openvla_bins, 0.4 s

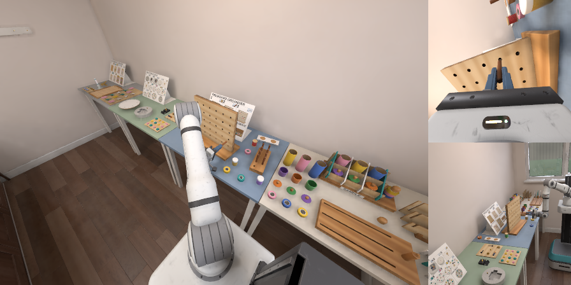R 39 29 946, 67 -50 55, -19 60 77, 11. Base. Head -51 42. Camera 790, 0 -74 -67

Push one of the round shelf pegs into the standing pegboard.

131 124 134 128 129 129 0 128 128 128 128 128
